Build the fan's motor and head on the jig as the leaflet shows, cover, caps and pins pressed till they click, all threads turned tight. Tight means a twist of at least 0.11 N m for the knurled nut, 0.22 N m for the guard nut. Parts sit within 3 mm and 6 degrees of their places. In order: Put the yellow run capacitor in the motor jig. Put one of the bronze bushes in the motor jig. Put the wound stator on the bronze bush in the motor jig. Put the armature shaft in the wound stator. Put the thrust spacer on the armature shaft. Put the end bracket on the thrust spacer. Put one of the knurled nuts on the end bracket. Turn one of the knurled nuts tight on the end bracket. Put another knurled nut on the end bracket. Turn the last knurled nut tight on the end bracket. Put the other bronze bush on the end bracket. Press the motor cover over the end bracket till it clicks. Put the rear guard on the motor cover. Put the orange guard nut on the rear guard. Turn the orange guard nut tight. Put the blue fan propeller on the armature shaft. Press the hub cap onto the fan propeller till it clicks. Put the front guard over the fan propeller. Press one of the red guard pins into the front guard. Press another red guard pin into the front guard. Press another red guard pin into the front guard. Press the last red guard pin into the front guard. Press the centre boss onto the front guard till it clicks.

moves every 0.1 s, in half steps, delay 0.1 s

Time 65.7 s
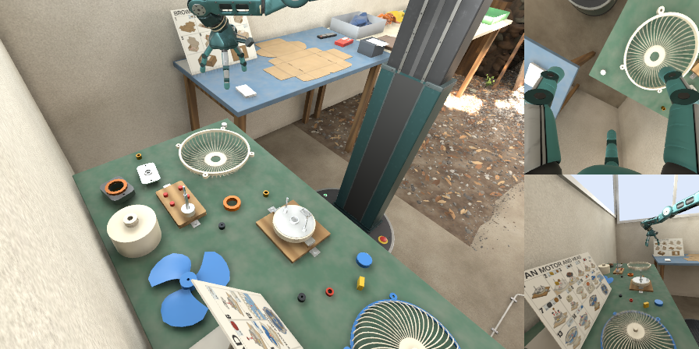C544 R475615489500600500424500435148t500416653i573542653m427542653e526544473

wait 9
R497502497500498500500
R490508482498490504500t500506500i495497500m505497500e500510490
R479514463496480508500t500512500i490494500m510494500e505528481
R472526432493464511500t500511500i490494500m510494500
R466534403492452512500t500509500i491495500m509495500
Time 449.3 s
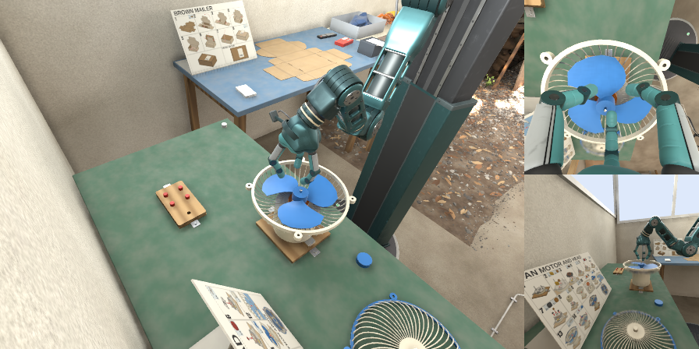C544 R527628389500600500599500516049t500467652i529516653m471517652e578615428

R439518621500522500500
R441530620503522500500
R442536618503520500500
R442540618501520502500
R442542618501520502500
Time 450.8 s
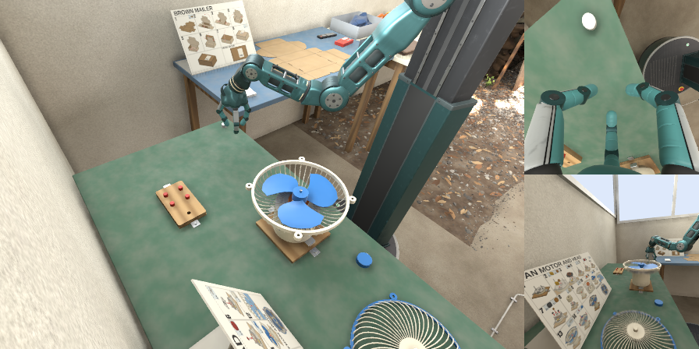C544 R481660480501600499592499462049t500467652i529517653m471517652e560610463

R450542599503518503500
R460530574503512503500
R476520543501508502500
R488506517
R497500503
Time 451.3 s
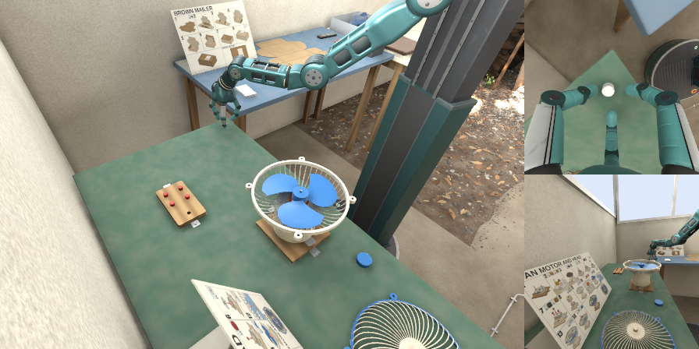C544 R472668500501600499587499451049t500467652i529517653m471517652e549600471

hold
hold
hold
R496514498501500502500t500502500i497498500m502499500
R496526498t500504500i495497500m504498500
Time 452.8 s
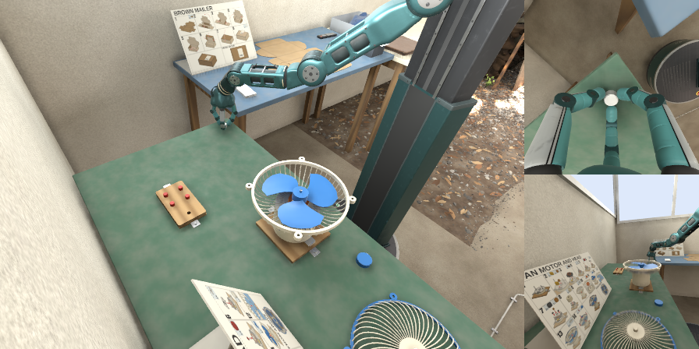C544 R471673499500600500587500451021t500481653i515509653m482510652e547598471

Rt500501499i499499499m505497500
Rt500504498i495497497m504498498
Rt500507496i491495494m508496495
R500496500t500508497i490494495
R502490499t500506497i492495496m506496496
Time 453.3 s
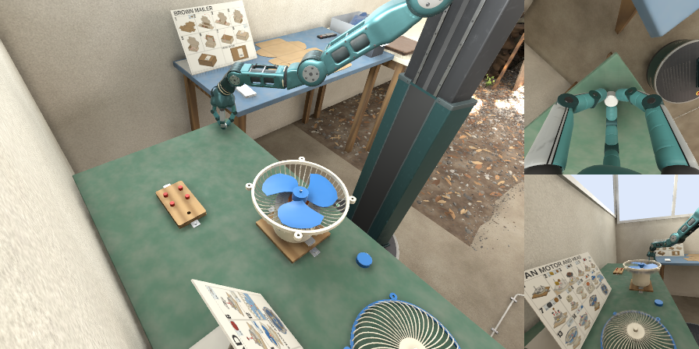C544 R471673499500600500587500451017t500483652i513508652m484509652e547599471

R507478486500498500500i493496497
R516468469500494500500
R528460440500490500500m506496498
R541458414500486500500t500507498i492495496m507496497
R549456399500484500500t500507497i491494495m508495496
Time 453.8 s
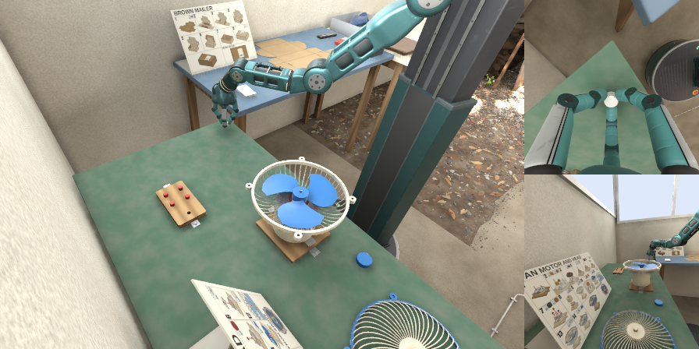C544 R475666491499600501589501455017t500484652i513508653m484509652e557608465

R552456397499484498500t500508497i490494495m509495496
R552456397499484498500
R549454397499484498500
R549454397499484498500
R549454397499484498500
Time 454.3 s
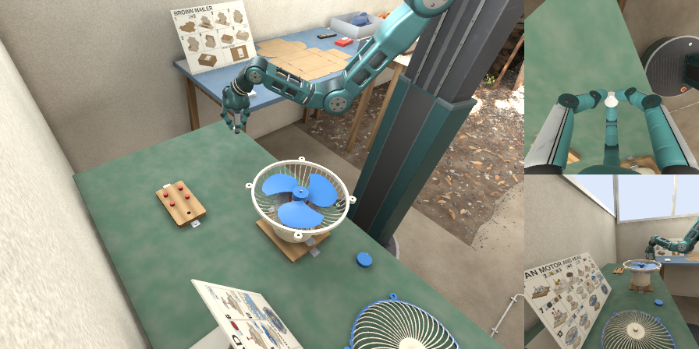C544 R488654465499600501595501469017t500484653i513508653m484509652e570616454

R551454395499484498500
R551454395499484498500
R549456397499482498500
R548458395500482497500
R550458394500484497500
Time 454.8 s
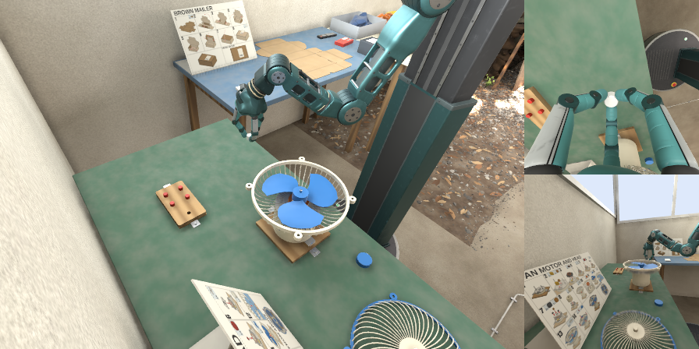C544 R502642438499600500599501483017t500484653i513508653m484509652e576618446

R550460394499484498500
R551462395499484498500
R551462395499484498500
R551466393500482500500
R551470393499482498500
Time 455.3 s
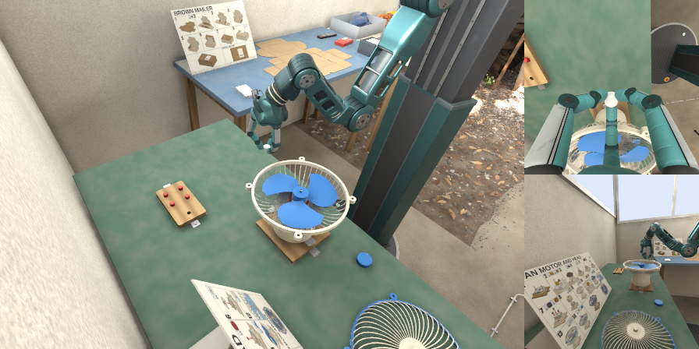C544 R515632411499600500600501498017t500484653i513508653m484509652e577617435

R551474393499482498500
R551478393499484498500
R552484394500484500500
R550490401500484500500
R539494421499486498500
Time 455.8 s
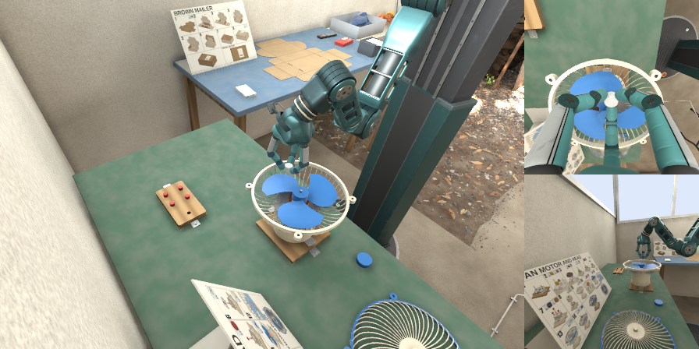C544 R529627383499600501599501513017t500484653i513508653m484509652e579613421

R526496444499490498500
R514498473
R505500491
hold
hold
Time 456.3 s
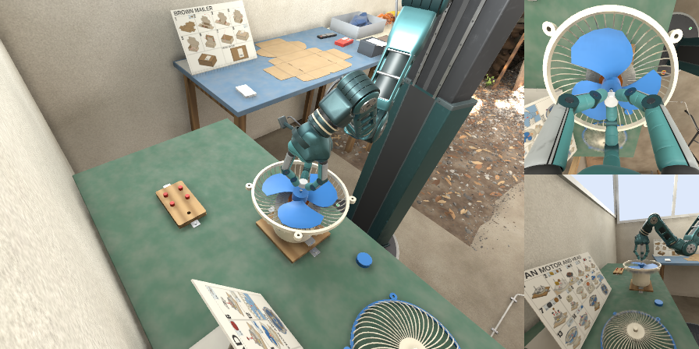C544 R534626373500600501598500519017t500484653i513508653m484509652e580612417

hold
hold
R498504501
R497508503
R497512503
R498512501
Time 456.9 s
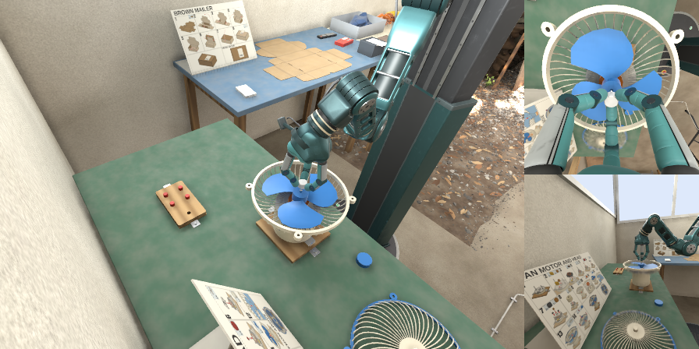C544 R534627374500600500598500519017t500484653i513508653m484509652e580612418

R500512500
R500512500
R500512500
R500512500
R500510500
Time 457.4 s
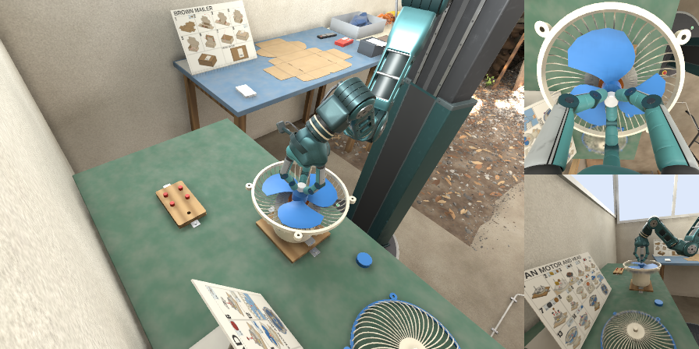C544 R533630374500600500598500519017t500484653i513508653m484509652e581613420

R501510502
R500508500
R500504500
hold
hold
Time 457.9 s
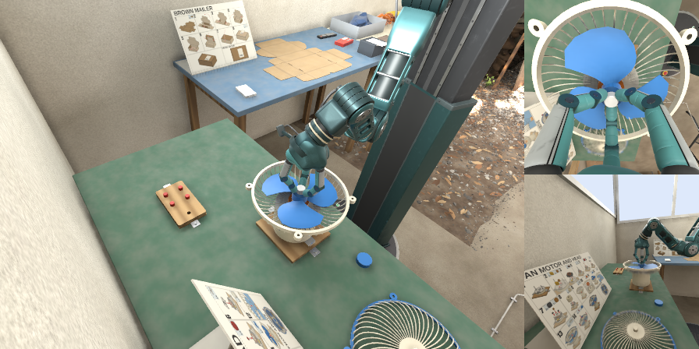C544 R534632374500600500598500519016t500484653i513507652m484509652e582614420

hold
Ri492494495m508495496
Rt500503498i496497498m504498498
Rt500499500i501500500m499500500
hold
Rt500498500i502501500m499501500
Rt500498500i502501500m498501500
Rt500496500i503502500m496502500
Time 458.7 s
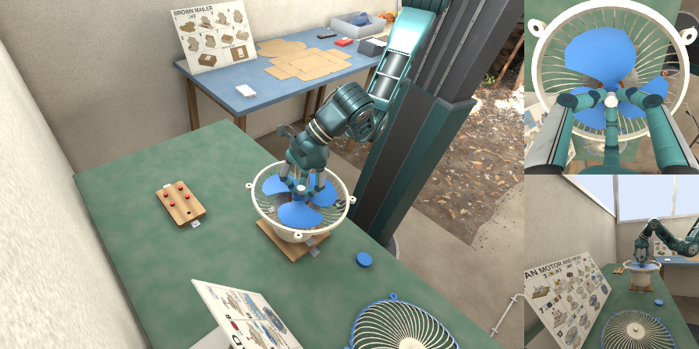C544 R534632374500600500598500519020t500482653i515508653m482510652e582614420

Rt500495500i505503500m496503500
Rm497502500
Rt500498500m499500500
Rm501499500
R502488499
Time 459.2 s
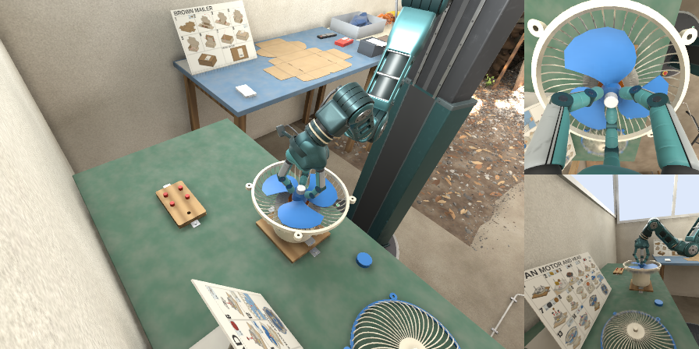C544 R533632374500600500598500519031t500477653i520511653m478512652e582614420

R502474496
R502474496
hold
hold
hold
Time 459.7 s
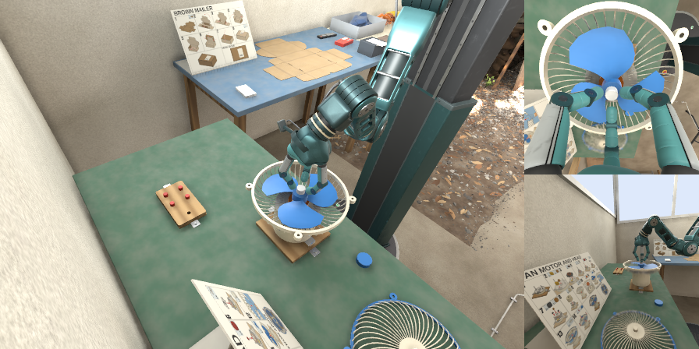C544 R534628373500600500598500519030t500477653i520512653m480512652e581612418

Rt500504500i496498500m503498500
Rt500505500i495497500m504498500
Rt500505500
Rt500505500i495497500m504498500
Rt500505500i495497500m504498500
Rt500505500i495497500m504498500
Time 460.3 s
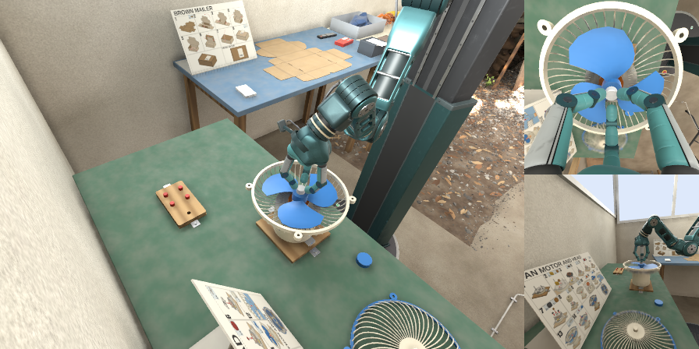C544 R534628373500600500598500519018t500483653i514508653m484509652e581612418

Rt500505500i495497500m504498500
Rt500505500i495497500m504498500
Rt500505500i495497500m504498500
Rt500506500i494497499m504498500
Rt500506500m504498500
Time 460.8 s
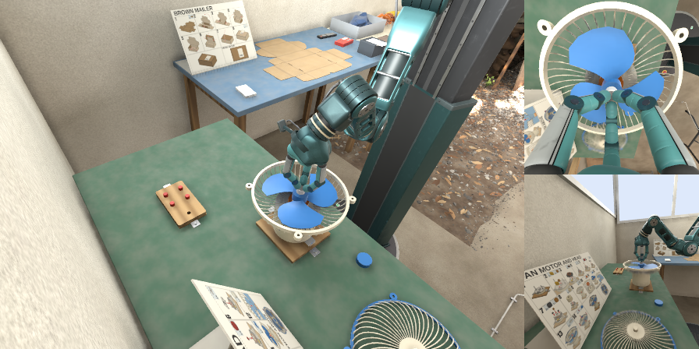C544 R534628373500600500598500519003t500491653i507504653m489506652e581612418

Rm504497500
R501504502m505497500
R503520503t500504498i496498498m503499499
R504530505t500513493i484491490m514492491
R504532505t500521487i475485481m523487482
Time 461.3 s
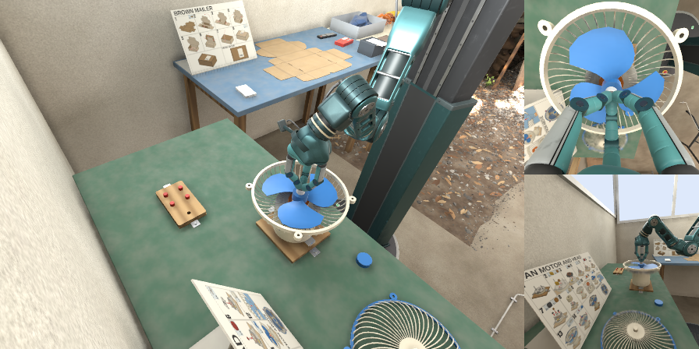C544 R534629373499600499598501519000t500493654i507504653m493504653e581613419

Rt500528481i467481471m530482473
R501528502502500496500t500527482i468481472
hold
Rm529483475
R504520502t500524483i470483474m527484476
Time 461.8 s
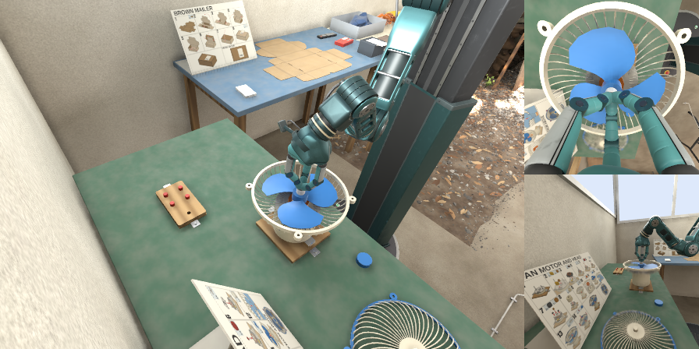C544 R534629374498600498598502519000t500495652i505503652m494503652e581613420

R500496500t500512491i482490486m516491487
R499476498t500492498i503502497m496502497
R496474498t500481500i516509500m485509501
Ri516509501m485509502
hold
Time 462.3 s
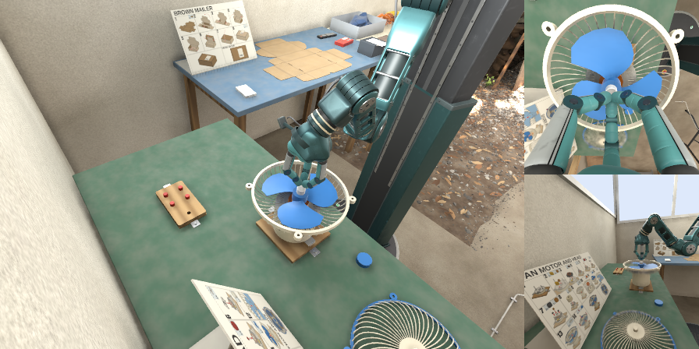C544 R534626373500600500598500519014t500483651i512507651m487507651e580612417

hold
hold
hold
B502500500
B509500500
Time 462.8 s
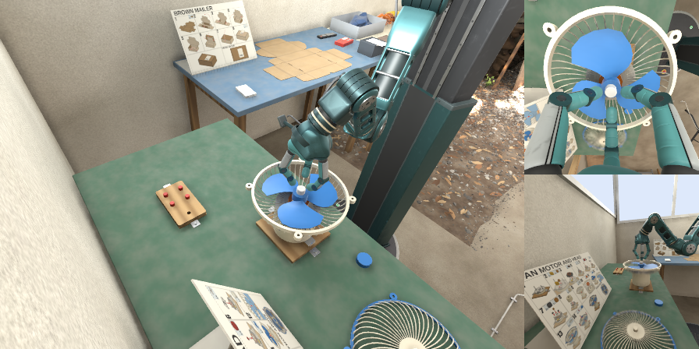C544 R534626374500600500598500519033t500475652i522513653m479512653e580612417

B521500500
B535500501
B547500501
B557500501
B563500501
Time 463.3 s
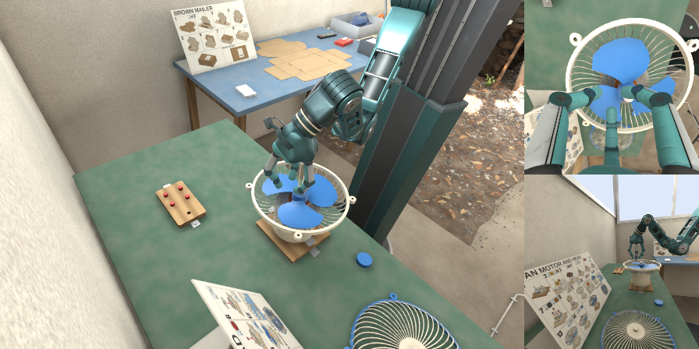C544 R520625368500600500598501519033t500475652i522513653m479512653e562612410

B565500501
B565500501
B562500501
B555500501
B546500500
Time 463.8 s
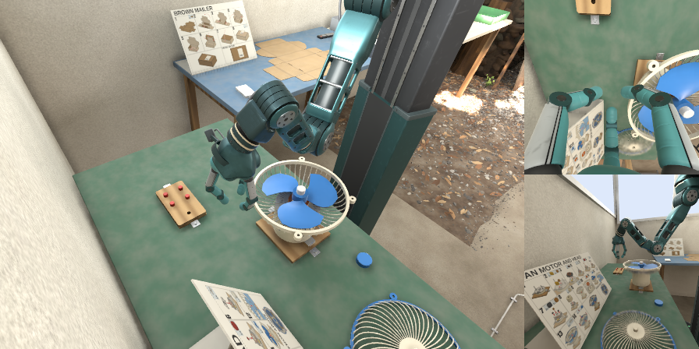C544 R489626354500600500598500519033t500475652i522513653m479512653e533612397

B534500500
B521500500
hold
hold
hold
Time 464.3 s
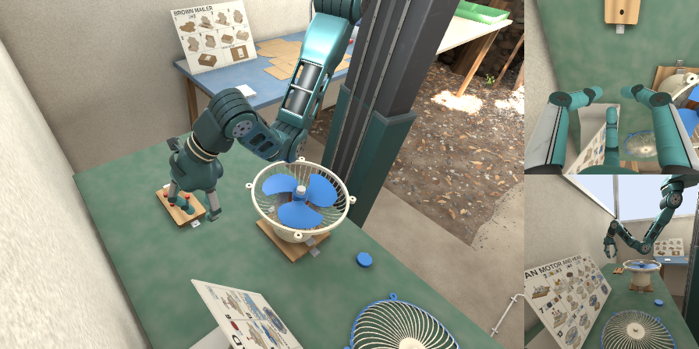C544 R477626349500600500598500519033t500475652i522513653m479512653e524612393

hold
hold
R518506487500494500500 B500500500
R549510475500488500500
R582514461500482500500
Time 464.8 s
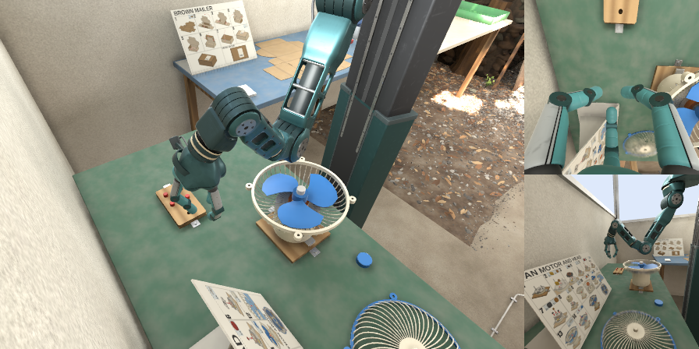C544 R482627347500600500597500523033t500475652i522513653m479512653e526612393

R601518450500476500500
R610524445500472500500
R610526442499472498500
R610526442499472498500
R609526443499474498500
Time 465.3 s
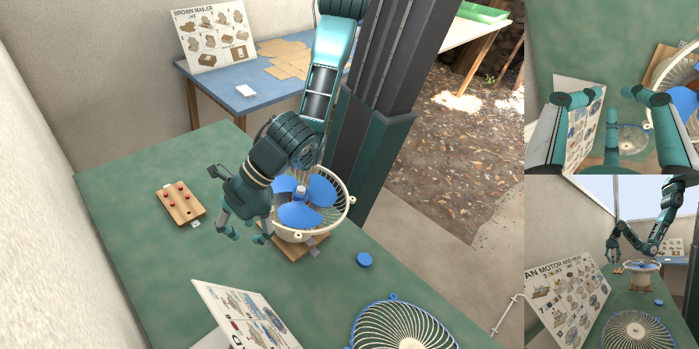C544 R510632333500600500589501545033t500475652i522513653m479512653e539615392

R612528444502474499500
R613530442500472500500
R612532444499472498500
R610536445499474498500
R607538445499474498500
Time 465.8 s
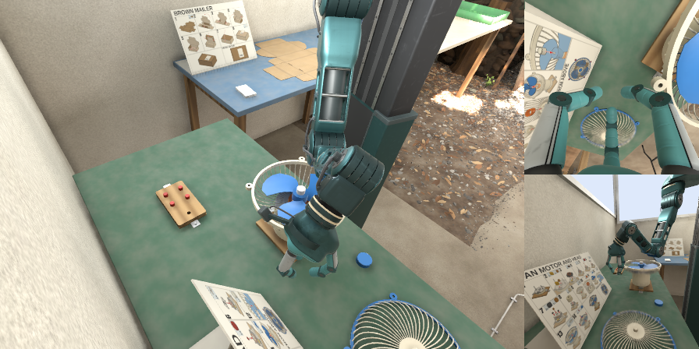C544 R536640320500600500577500563033t500475652i522513653m479512653e550614389

R607540445499474498500
R607542445499474498500
R607542445499474498500
R607544445499472498500
R606544446499474498500
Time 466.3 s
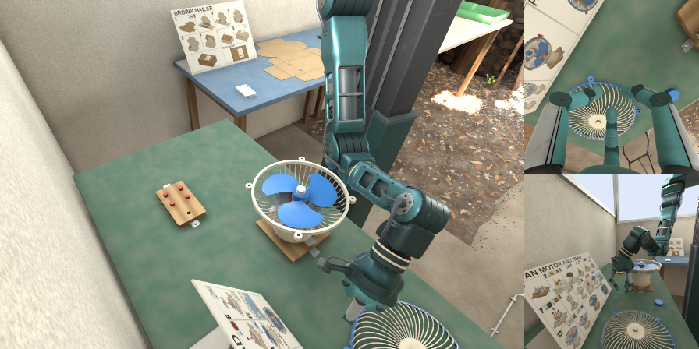C544 R564650306500600501560500580033t500475652i522513653m478512653e561608381

R601542447499474498500
R597540448499476498500
R579532458499480498500
R555522470497486500500
R526510484
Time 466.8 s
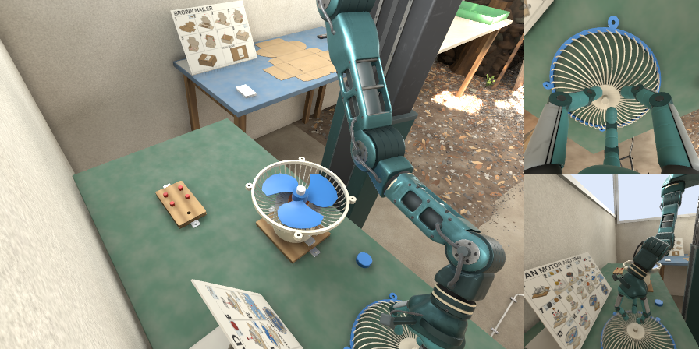C544 R588661294500600501543499590033t500475652i522513653m478512653e573596370

hold
hold
hold
R500500500
hold
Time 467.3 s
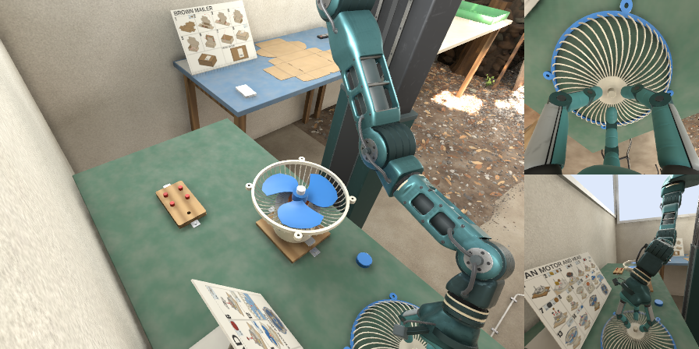C544 R590661293500600500541500591033t500475652i522513653m478512653e573595370

R500500500
hold
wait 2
R500506500
R500512500
R500522500
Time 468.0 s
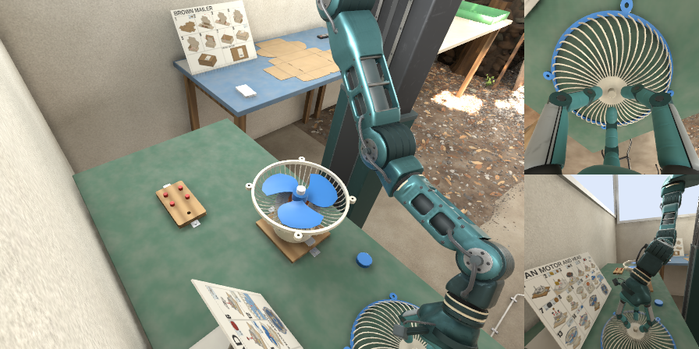C544 R590662293500600500541500591033t500475652i522513653m478512653e573595370

R500526500
R501520502
hold
hold
hold
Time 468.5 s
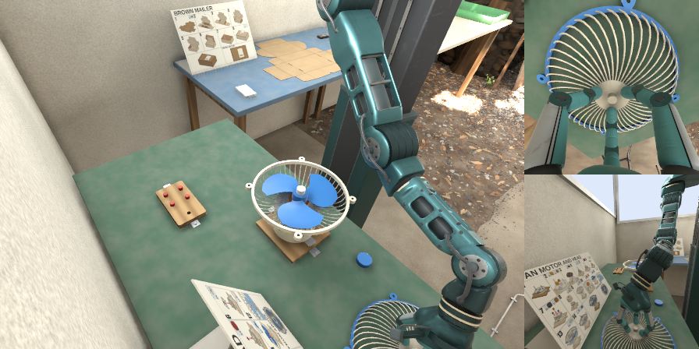C544 R591666293500600500541500591033t500475652i522512652m479512652e574594369

Rt500505500i496498500m504498500
hold
Rt500505500
Rt500505500i496498500m504498500
Rt500505500i496498500m504498500
Rt500505500i496498500m504498500
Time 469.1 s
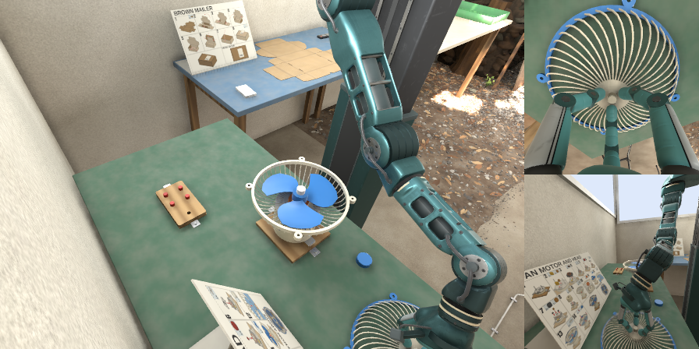C544 R591666293500600500541500591022t500482652i517510652m483510652e574594369

Rt500505500i496498500m504498500
Rt500505500i496498500m504498500
Rt500505500i496498500m504498500
Rt500501499i498499499m502499499
Rt500504498i494497497m506497497
Rt500507495i490494494m510494494
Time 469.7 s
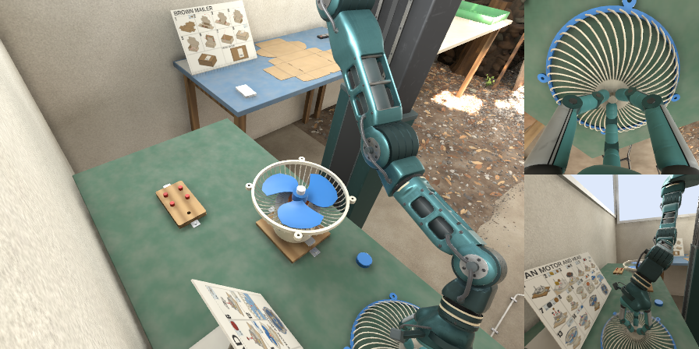C544 R591666293500600499541501591013t500487653i514508653m487508653e574594369

Rt500509496i489494494m511494494
Rt500508496
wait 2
R498500501
R498498501
R500492500
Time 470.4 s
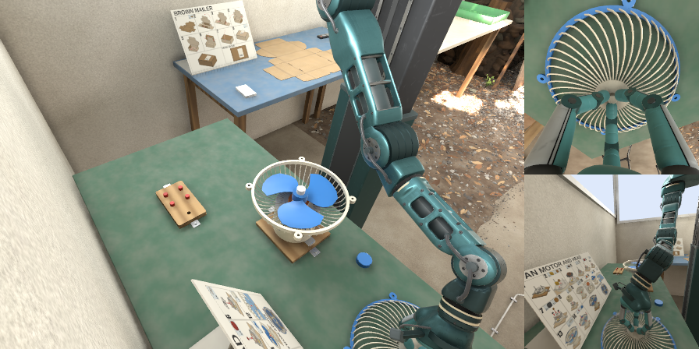C544 R591666293500600500541500591011t500488652i513507652m488507652e574594369

R500486500
R500478500
R500476503
R500482500
hold
